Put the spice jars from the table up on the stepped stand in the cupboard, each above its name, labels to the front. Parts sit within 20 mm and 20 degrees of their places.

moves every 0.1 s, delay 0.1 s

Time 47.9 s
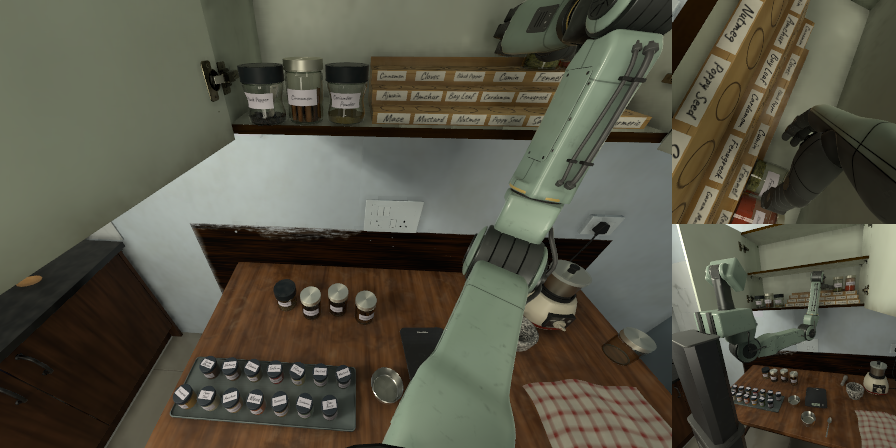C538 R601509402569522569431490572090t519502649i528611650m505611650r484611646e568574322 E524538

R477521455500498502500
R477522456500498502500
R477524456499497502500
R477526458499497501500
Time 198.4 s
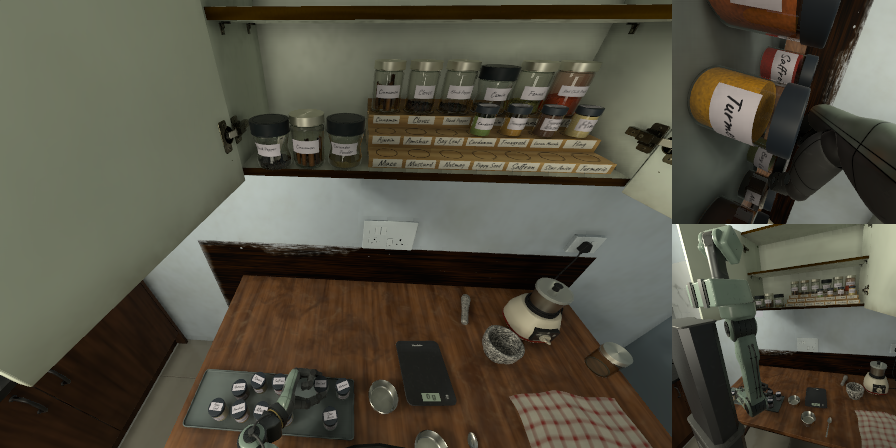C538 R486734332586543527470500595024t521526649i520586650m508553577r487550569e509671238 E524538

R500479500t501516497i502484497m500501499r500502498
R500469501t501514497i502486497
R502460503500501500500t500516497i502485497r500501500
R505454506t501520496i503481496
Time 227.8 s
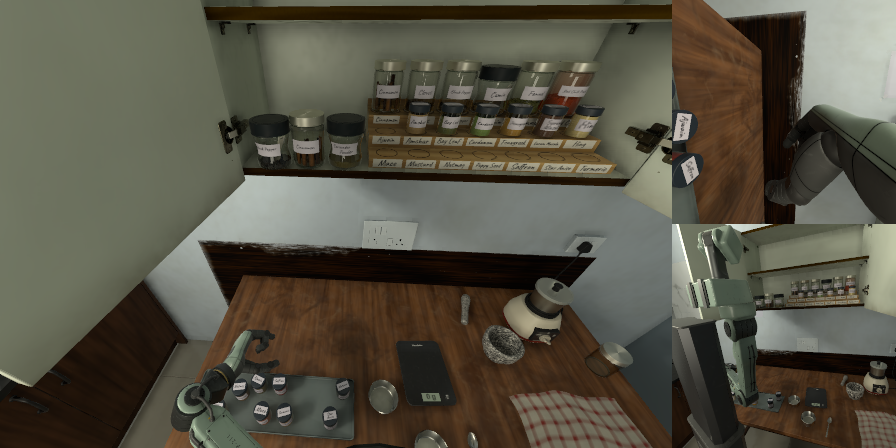C538 R448700343574559532468488594040t519515649i519597650m508553590r487549579e490670250 E524538

R478536490499503496500
R480532491499503497500
R482530492499503497500
R484528493500503497500
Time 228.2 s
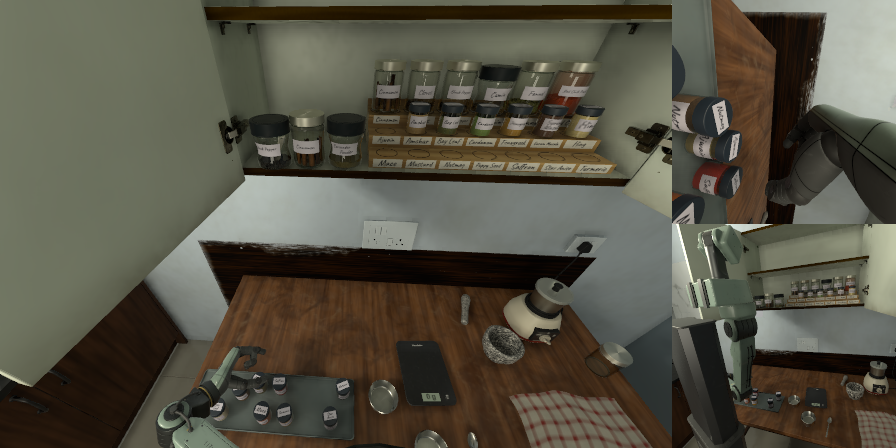C538 R439716338580553528473490596040t519515649i519597650m508553590r487549579e478667255 E524538

R486525494500502498500
R490517495499501499500
R496507498
hold
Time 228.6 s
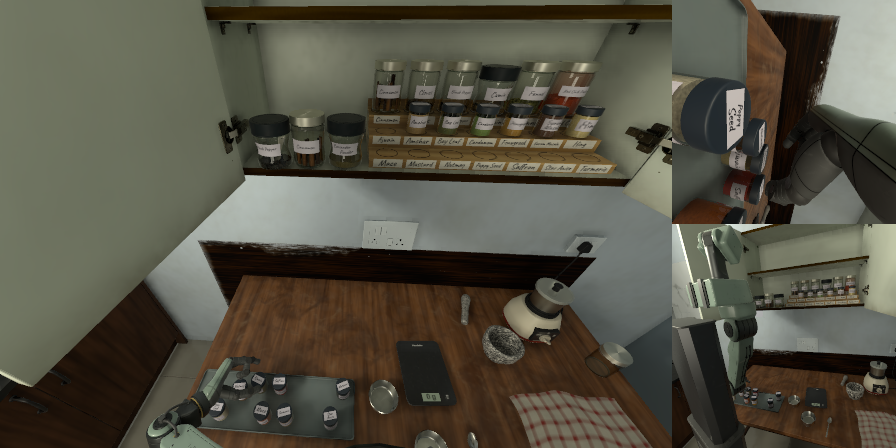C538 R433726335583549526476491597040t519515649i519597650m508553590r487549579e467662259 E524538

R501500500
hold
R500504500
R500509500
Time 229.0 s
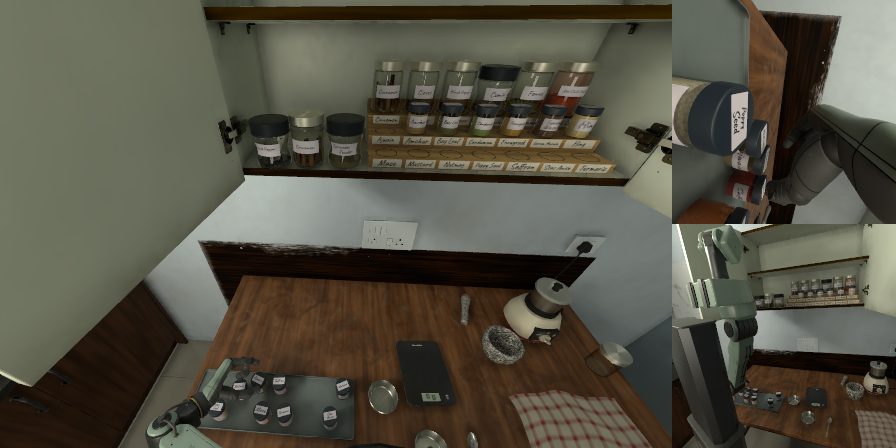C538 R432726335583550525476491597040t519515649i519597650m508553590r487549579e466662259 E524538

R500513500
R500516500
R500515500
R500512500
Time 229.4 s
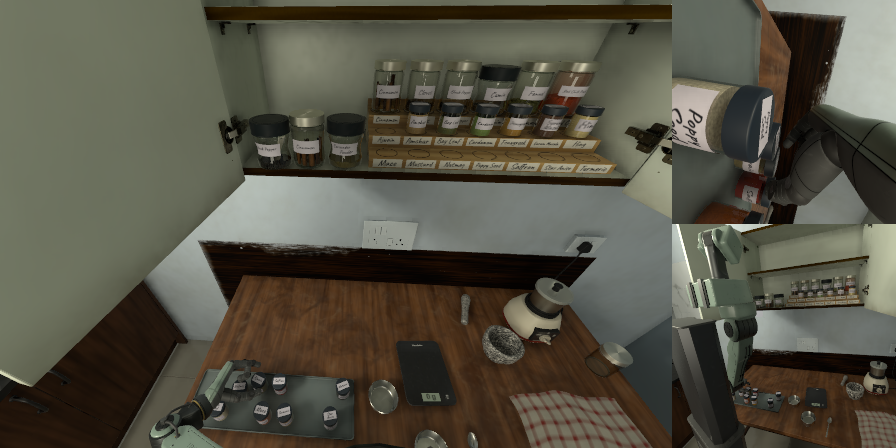C538 R432732335583550525476491597040t519515649i519597650m508553590r487549579e463660260 E524538

R500507500
R500503500
hold
hold
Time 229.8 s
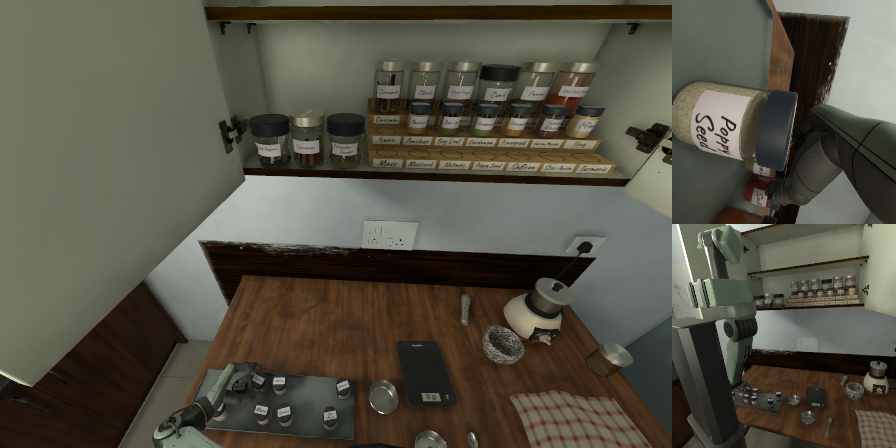C538 R433735335583550525476491597040t519515649i519597650m508553590r487549579e460658262 E524538

Rt500502500i500498500
Rt500506500i500494500
Rt500509500i500491500
Rt500511500i500490500
Rt500504500i500495500
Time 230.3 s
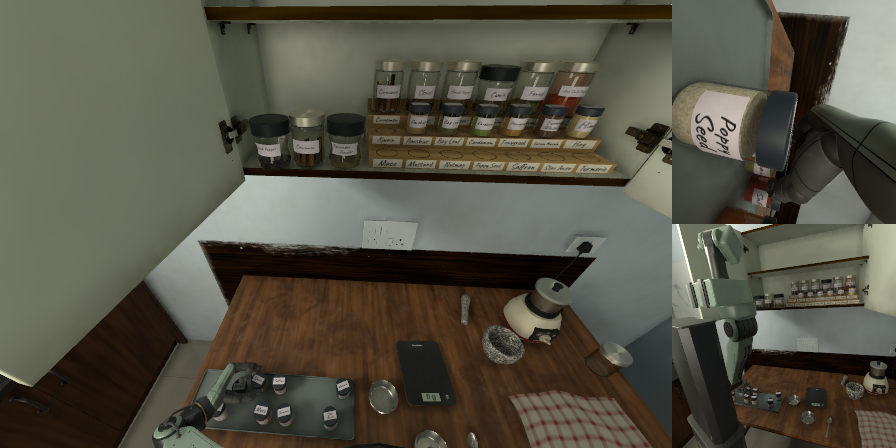C538 R432735335583550525476491597033t519520649i519592650m508553590r487549579e460658262 E524538

Rt501517497i502483497m500500497r500500498
Rt503531492i505469491m500500496r500500496
Rt504539487i507461486
Ri506463487m500500496r500500497
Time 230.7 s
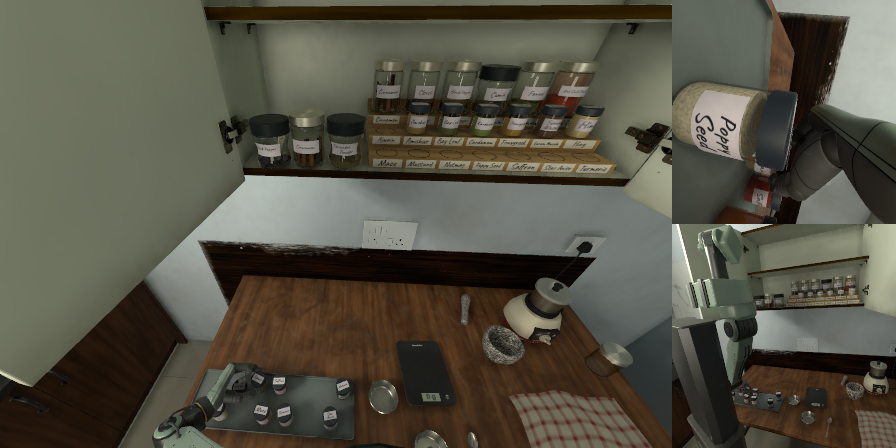C538 R432735335583550525476491597024t520526648i520586650m508553587r487549577e460658262 E524538

Ri504461486m500500496r500500497
Rt504538487i501460485m500500496r500500497
Rt505537488i501461486m500500496r500500497
Rt506536488m500500496r500501497
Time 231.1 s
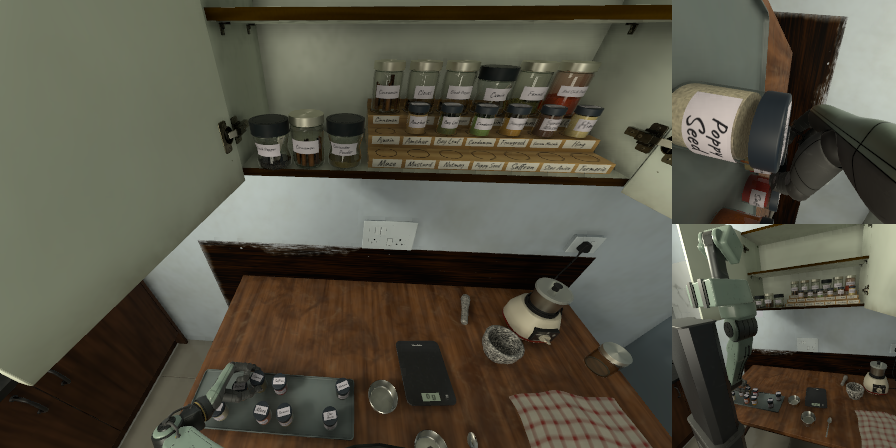C538 R432734336583550526476490597022t518528648i528586650m508553582r487549573e460658262 E524538

Rt507534489i502465488r500501497
Rt506530491i497468489m500501497r500501497
R501499499t507529492i497468490r500501497
R500488500t506528492i501470491m500501498
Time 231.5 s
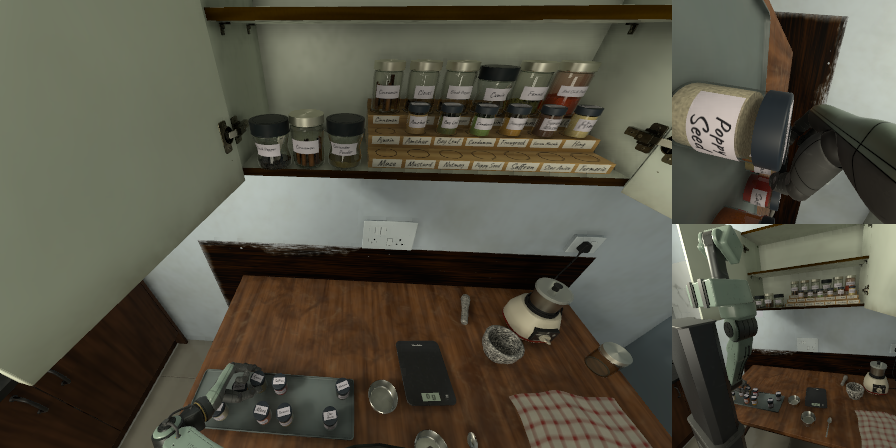C538 R432735336583550526476491597023t520527648i523586650m508553578r487550570e460659262 E524538

R501476501t503525493i504474493r500502499
R504467502t500522495i503478495
R507462504t499519496i503480496
R509459506i503481496
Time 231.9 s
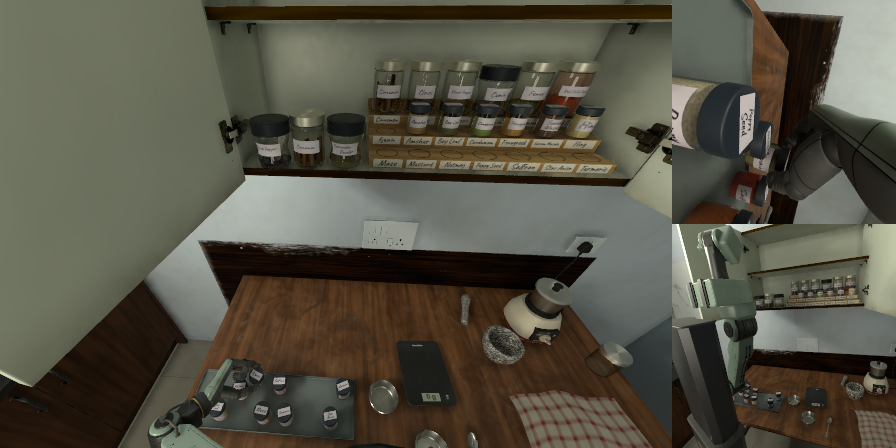C538 R433726336582551525476491597024t524527649i519586650m508554576r487552568e467662259 E524538

R513456507501501499500t499519496
R516454507
R520453507t499521495i503480495
R522452508500501499500i503479495
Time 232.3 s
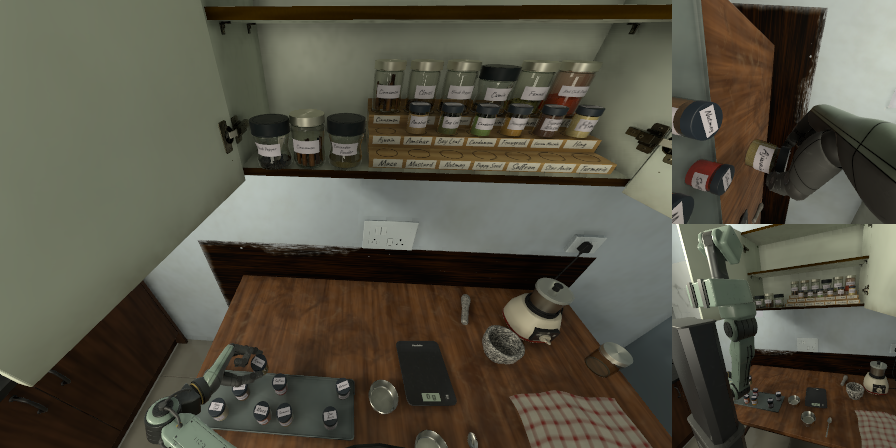C538 R438707339582551525476491597025t523526649i520586650m508554576r487552568e476666256 E524538

R524452508t500522495i503478495
R524452508t500523494i503477494
R525453508501501499500
R525452508
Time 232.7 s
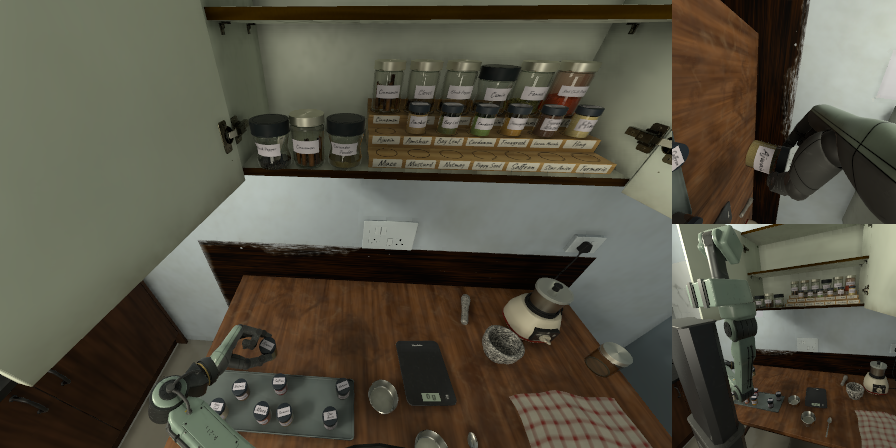C538 R448686342582551524477491597025t522526649i519586650m508554576r487552568e483668255 E524538

R525453507
R525453507500501499500
R525453508500502499500
R525453508
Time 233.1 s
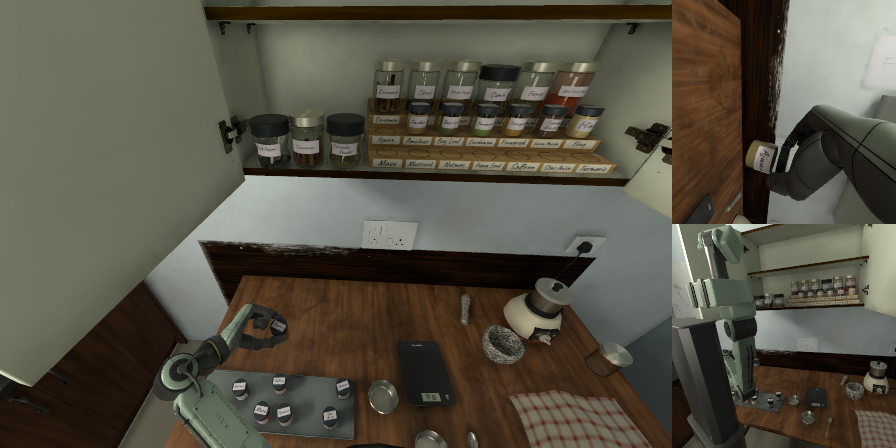C538 R459665345583551524478491597025t521526649i519586650m508554576r487552568e485668256 E524538

R525453508
R525453508501501499500
R525453507t500524494i504476494
R525453507500501499500
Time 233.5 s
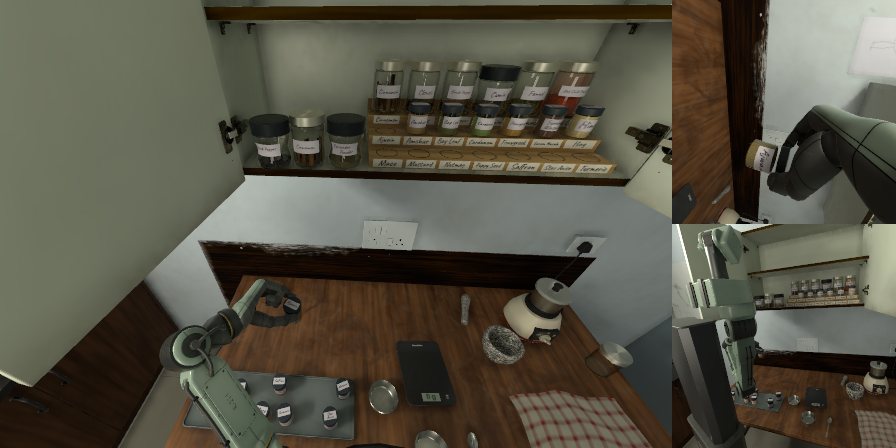C538 R471644349583551522479491597025t521526649i519586650m508554576r487552568e482666262 E524538

R525453508500501499500
R525453508
R525453508500501499500
R525453508
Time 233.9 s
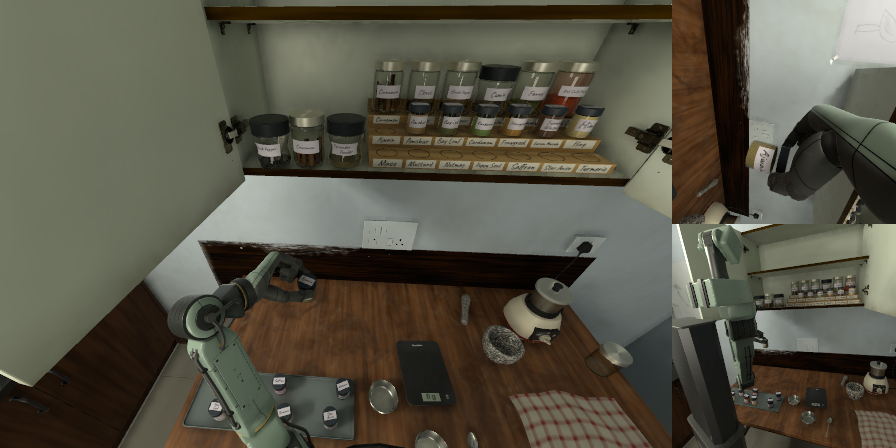C538 R482623352583551522480491598024t521526649i520586650m508554576r487552568e477662273 E524538

R525453508501501500500
R524452507501502500500
R524452508
R524452508500501499500
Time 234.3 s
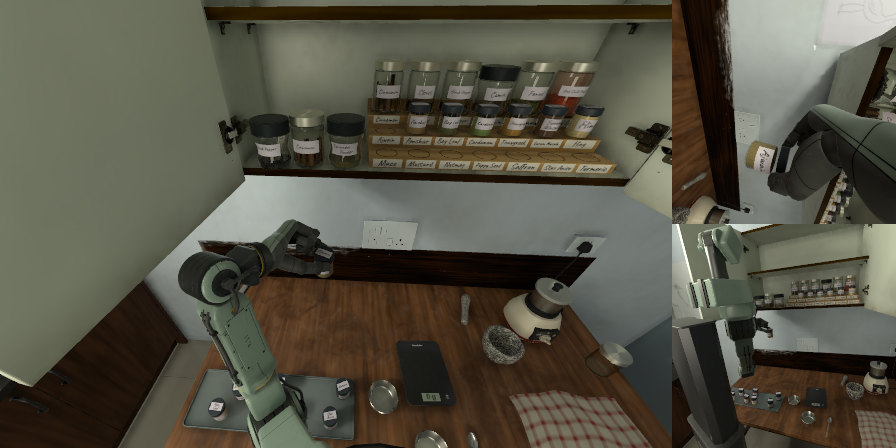C538 R493602356584551520482491598024t521526649i520586650m508554576r487552568e470652290 E524538

R524452508501501499500
R523452508501502499500
R523453509501501498500t499524494
R524453509502501498500
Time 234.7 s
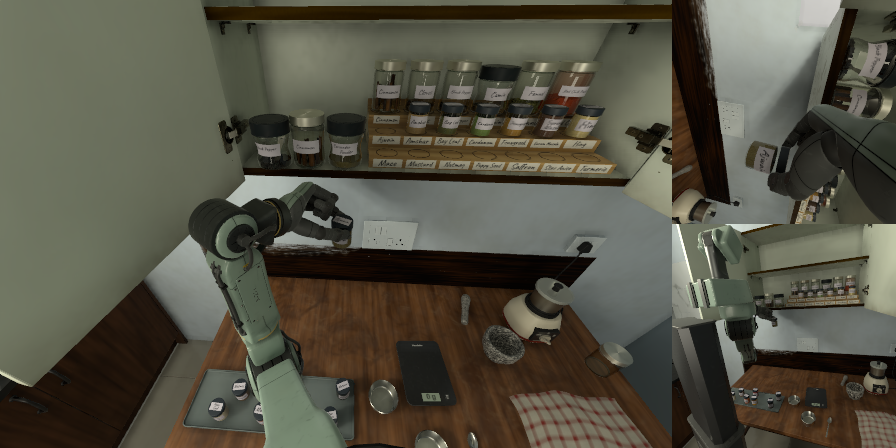C538 R503581359585550519484490598024t521526649i520586650m508554576r487552568e468636308 E524538

R524452509503501498500
R523453510503500498500
R522455512503499497500
R521458513503499497500
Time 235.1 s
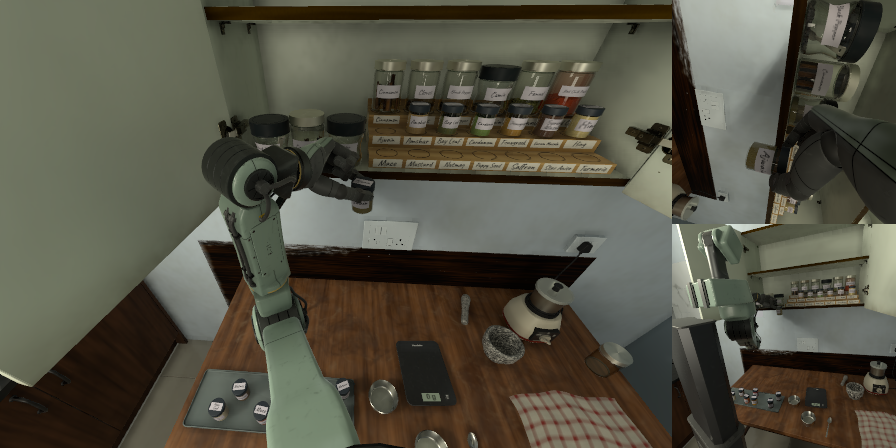C538 R514560364586547520484488598024t519526648i520586650m508554576r487552568e471618324 E524538

R518464513503498498500t502523494
R514472513
R509482510501498499500
hold
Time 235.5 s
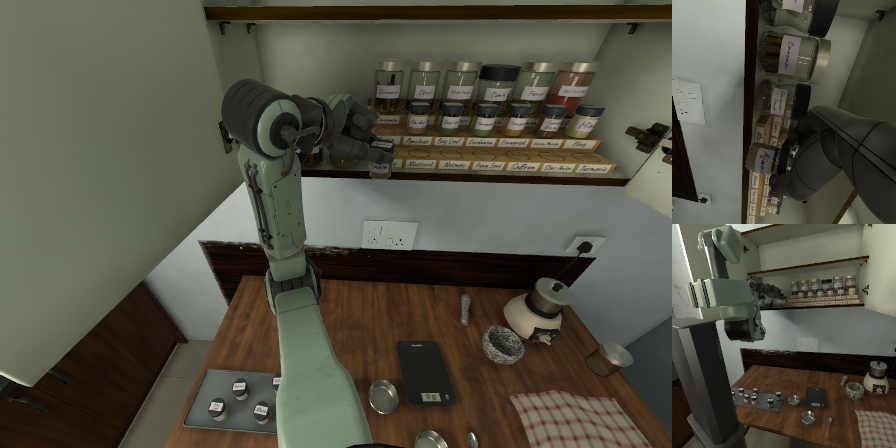C538 R522544370587544523482485597024t519526648i520586650m508554576r487552568e478604333 E524538

hold
R499499500501500499500t503524494
hold
hold
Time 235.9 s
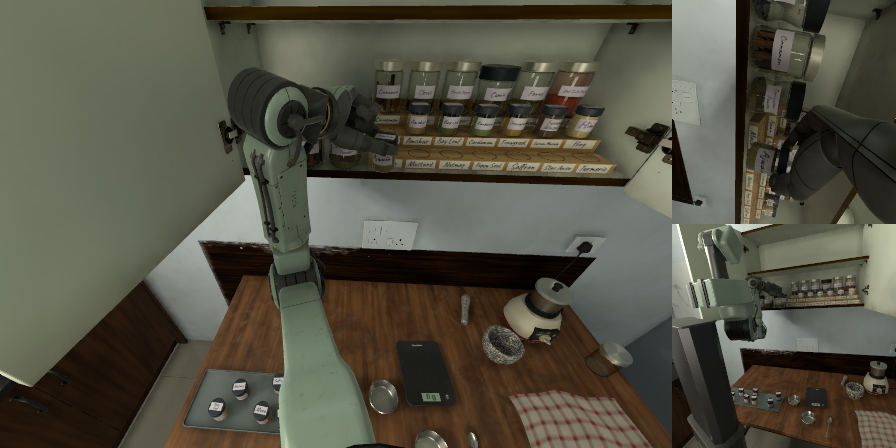C538 R523542371587543524481485597024t519526648i520586650m508554576r487552568e479603334 E524538

R504493507500498500500
R508484515500497500500
R510480522500496500500
R510481528499494500500
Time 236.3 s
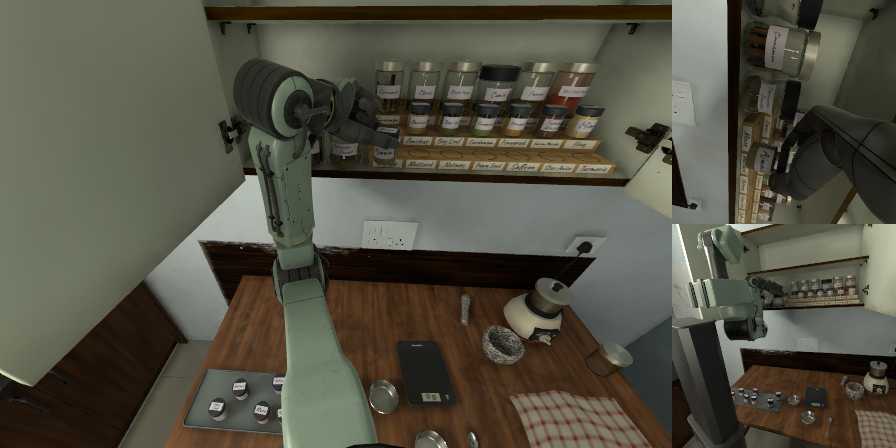C538 R524539374587543526479485597025t519526648i520586650m508554576r487552568e482600336 E524538

R510482536498491501500
R510484543498488502500
R509488545498486502500
R507492544497486501500
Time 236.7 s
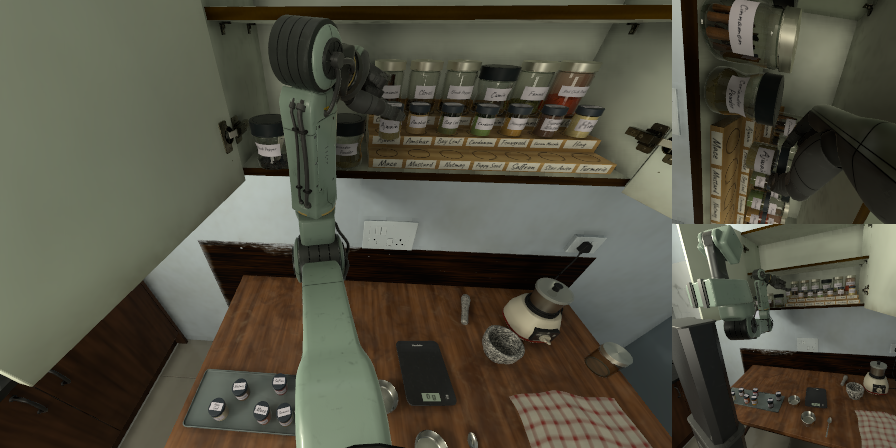C538 R528531390582545534468487594025t519526648i520586650m508554576r487552568e493590340 E524538

R505497539498488501500
R503502532498490502500
R502509524499492502500
R502513517500494501500
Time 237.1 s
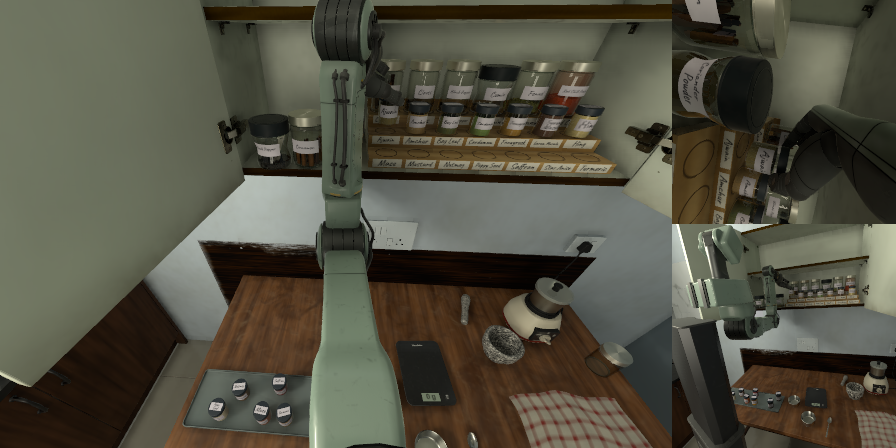C538 R530529408575549545453491588025t519526648i520586650m508554576r487552568e504584342 E524538

R502515510
R501514504500498500500
R500509501
hold
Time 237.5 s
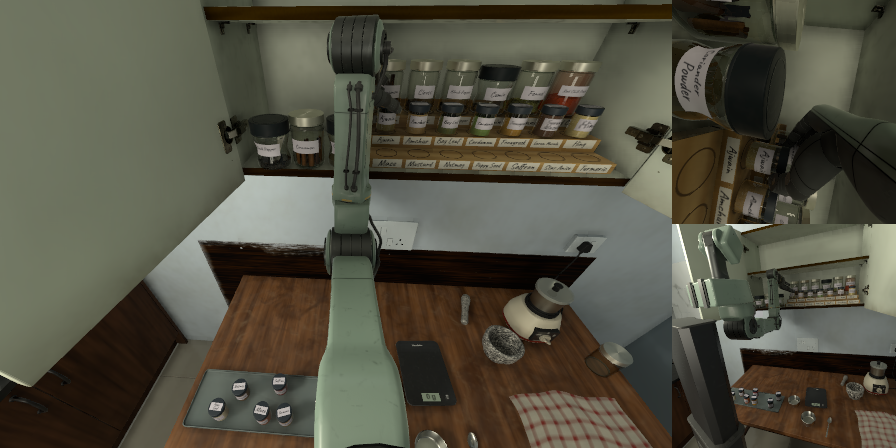C538 R530536413571550549448491585025t519526648i520586650m508554576r487552568e507589341 E524538

hold
hold
hold
Rt501512498i501488498
Rt501500500i500499500
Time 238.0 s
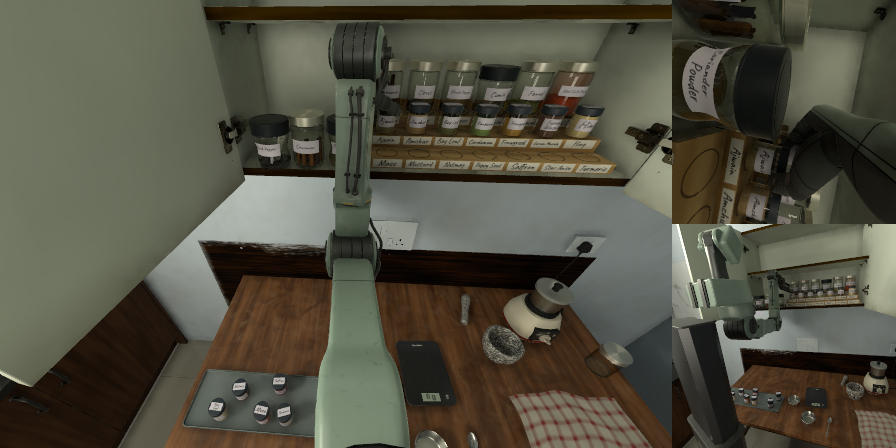C538 R530536413571550549448491585025t519526648i520586650m508554576r487552568e507590341 E524538

Rt500499500i500501500
hold
Rt500500499i500501500
Rt500499500
Rt500495500i500504500m500500501r500500501
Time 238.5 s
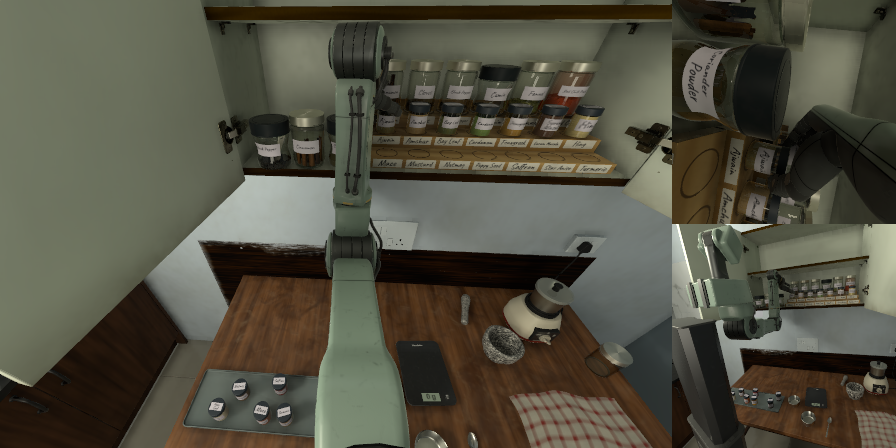C538 R530536413571550549448491585028t519524648i520589650m508554576r487552568e507590341 E524538

Rt500492501i500508500m500499506r500498505
Rt500494500i500506500m500498509r500499506
Rt500497500i500502500m500498509r500499506
Rm500500507r500499506
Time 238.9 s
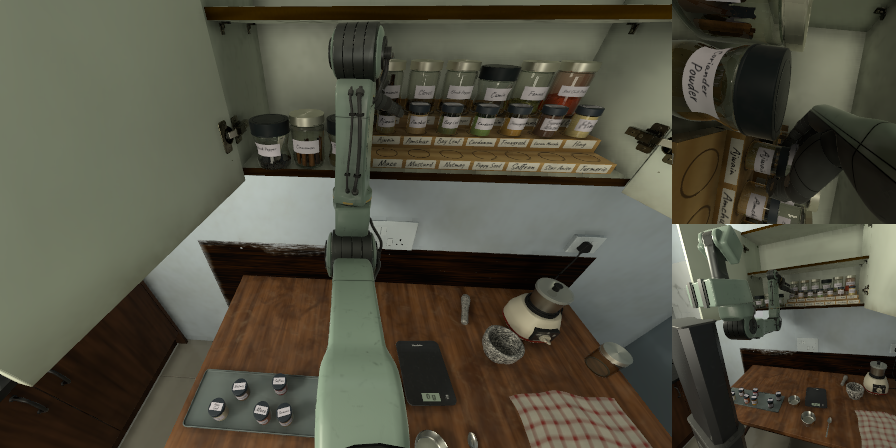C538 R530536413571550549448491585037t519517649i520595650m508553581r487551572e507590341 E524538

Rt500501500r500498505
Rm500501503r500498504
hold
hold
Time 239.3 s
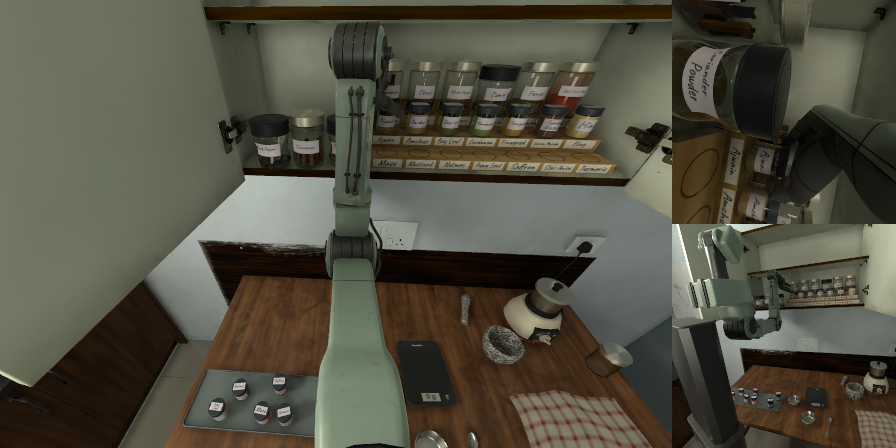C538 R530536413571550549448491585037t519518649i520595650m508553589r487549579e507590341 E524538

R494497496
R488494491
R483491485501501500500
R481490480502502500500
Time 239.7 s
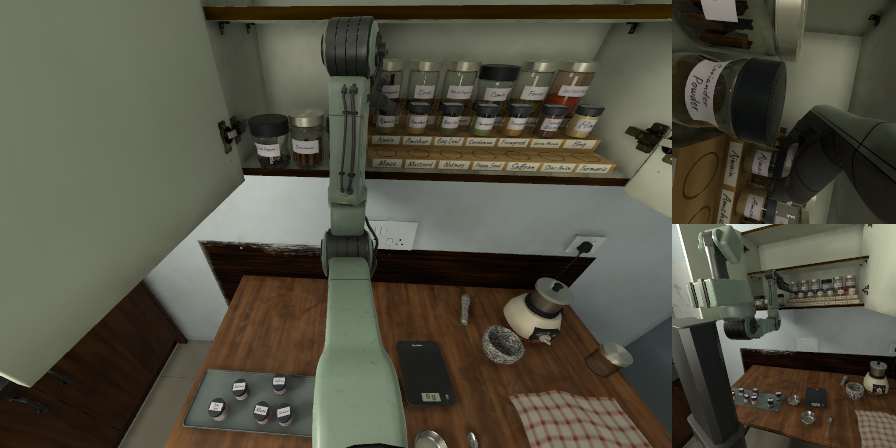C538 R527535410571550549448491585037t519518649i520595650m508553589r487548579e505589341 E524538

R481490471505503499500
R483491462507504498500
R486494454508506498500
R489499450508507498500
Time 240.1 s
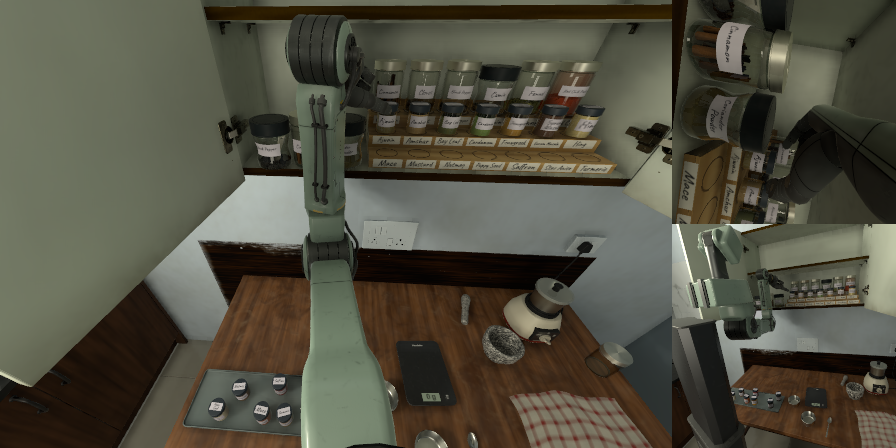C538 R519530396574544550451484586037t519518649i520595650m508553589r487548579e496591340 E524538

R490507453507506498500
R491514458505505498500
R492520466503505498500
R493525473501504499500
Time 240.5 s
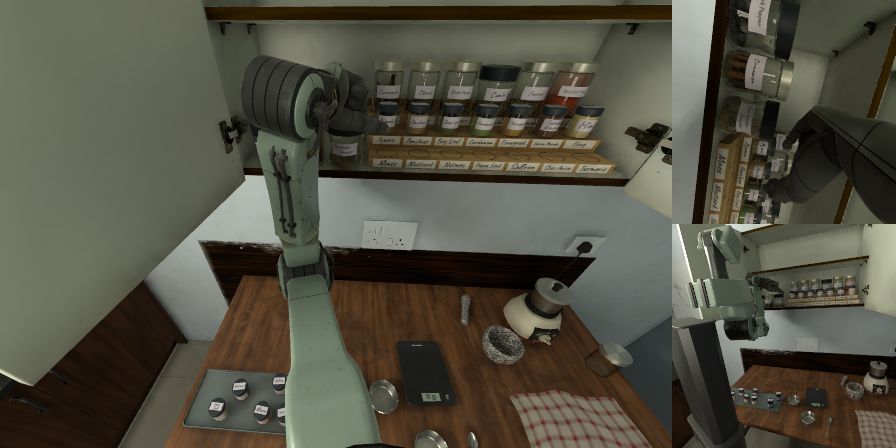C538 R515534377579536549457476587037t519518649i520595650m508553589r487548579e483599336 E524538

R491531477499503500500
R490537480497502501500
R488543484495502501500
R485548487494501502500
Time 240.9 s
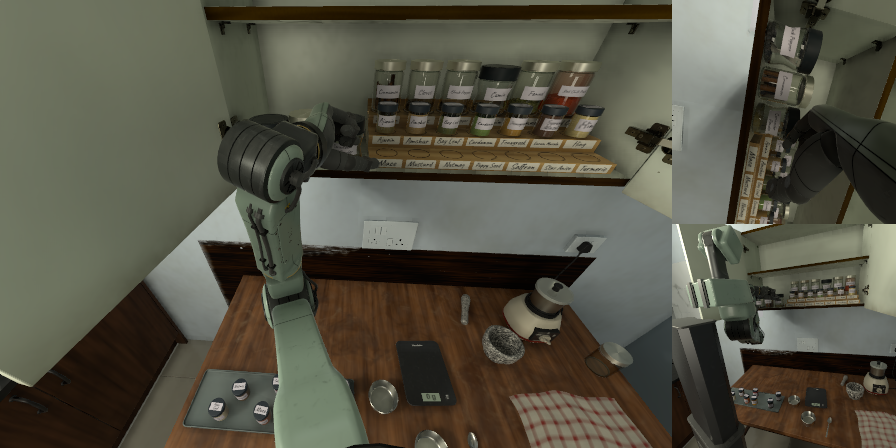C538 R511548367580537546460477589037t519518649i520595650m508553589r487548579e475612329 E524538

R484550490494501502500
R483550492493500503500
R483550493493500504500
R483550493493500504500
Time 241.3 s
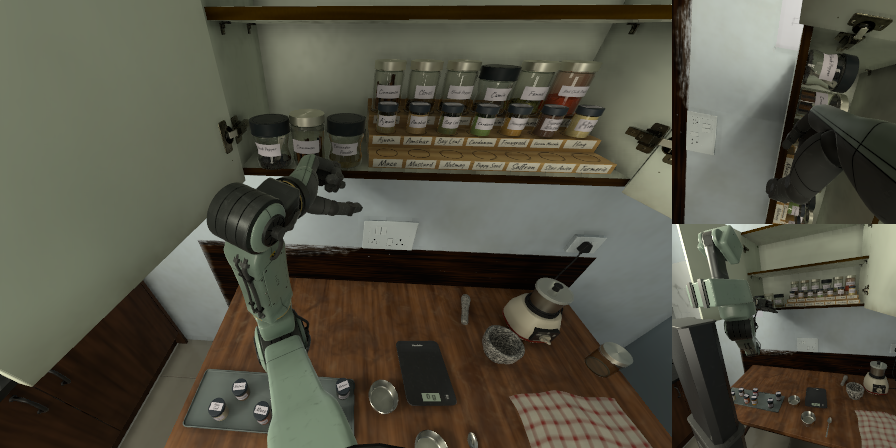C538 R504570362579544542461484590037t519518649i520595650m508553589r487548579e471629316 E524538

R482550493492499504500
R482549493493499504500
R482549493494499504500
R482550492494499504500
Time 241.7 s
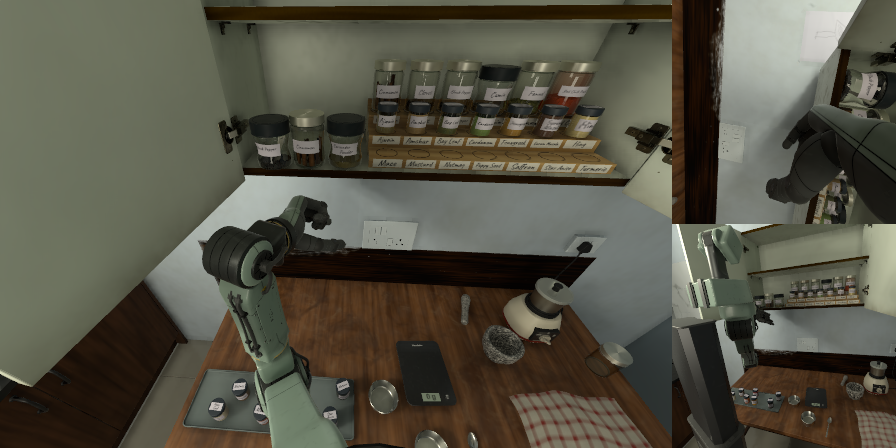C538 R496593359576552538461491591037t519518649i520595650m508553589r487548579e472645301 E524538

R483549490494498505500
R483549489495497505500
R484549488496497505500
R484549487497497505500
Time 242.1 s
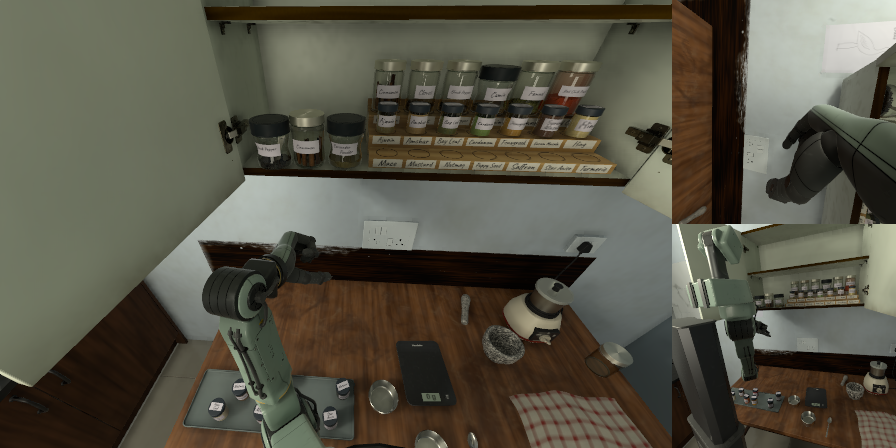C538 R488615354571560536458495591037t519518649i520595650m508553589r487548579e478657284 E524538

R485548486497497506500
R486548484497496506500
R487549483498496506500
R488548482499495507500
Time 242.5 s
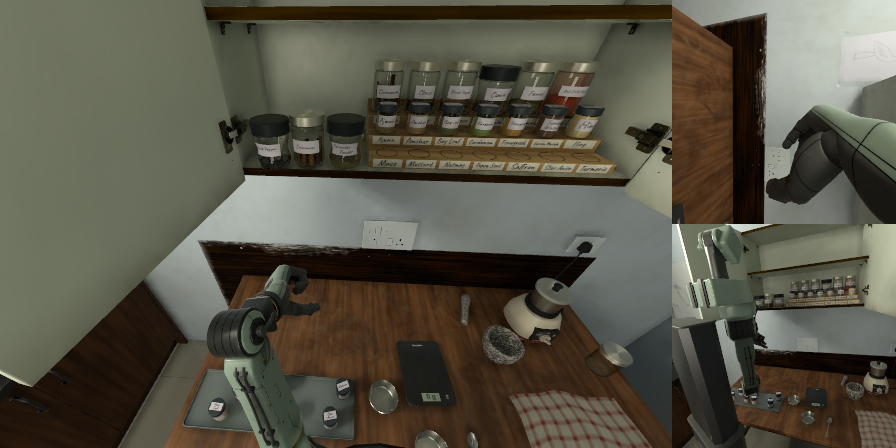C538 R481637348565567537454496589037t519518649i520595650m508553589r487548579e488667265 E524538

R489548480499494507500
R489548479499494507500
R490548479499495507500
R490548479499494507500
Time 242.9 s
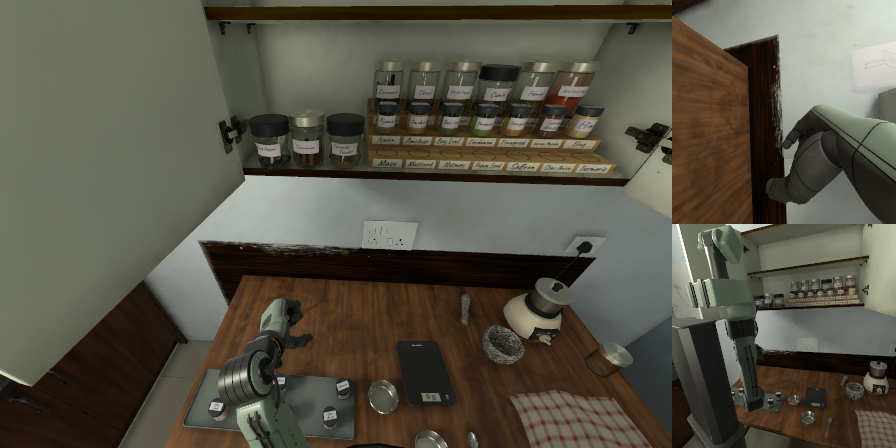C538 R476659339555573541448492585037t519518649i520595650m508553589r487548579e503671244 E524538

R490548479500494507500
R490548479500494507500
R490549479500494506500
R490549480500495506500
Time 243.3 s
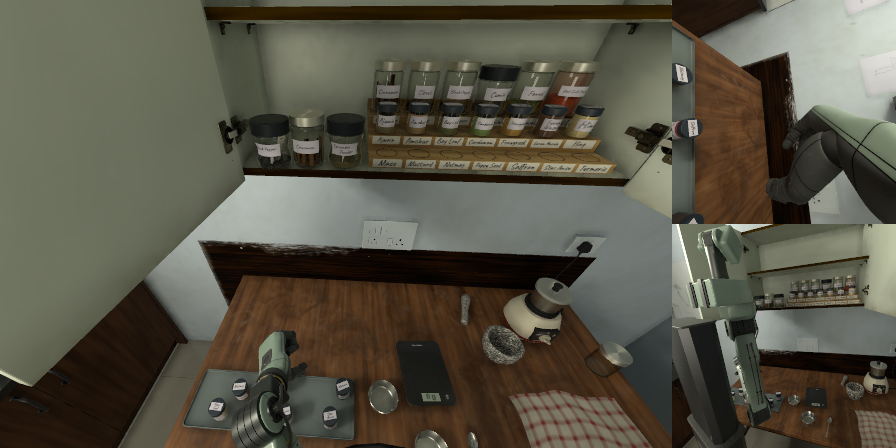C538 R471680330544578544442487580037t519518649i520595650m508553589r487548579e519669226 E524538

R489549480500495507500
R489549480500494507500
R489549481500495506500
R489549481500495506500
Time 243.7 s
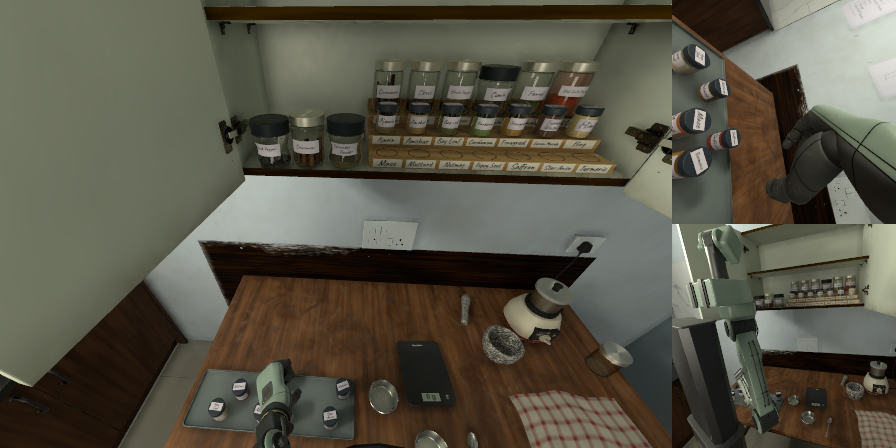C538 R466702321533582547438481576037t519518649i520595650m508553589r487548579e532665217 E524538

R490545483501495506500
R490542485501496505500
R492535487500496504500
R494527491500497503500
